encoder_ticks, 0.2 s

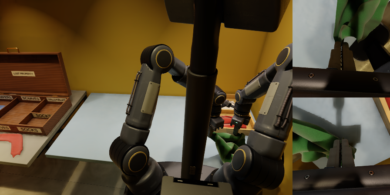R joints 1 33 -7 111 -27 37 -45, 427 -256 909, 0 0 -100, 87 -50 0, 2. L joints -42 49 9 99 -26 51 8, 344 -110 964, 0 -1 -100, -86 -51 0, 1. Torso joints 565. Base. Camera -342 35 1634, 81 18 -56, 17 -98 -7
2065,2419,1968,3312,1737,2467,1530,2,1573,2603,2148,3173,1756,2624,2143,1,565,0,0,2048

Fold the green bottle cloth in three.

2059,2373,1986,3303,1750,2526,1505,0,1594,2561,2161,3174,1762,2658,2102,0,565,0,0,2048
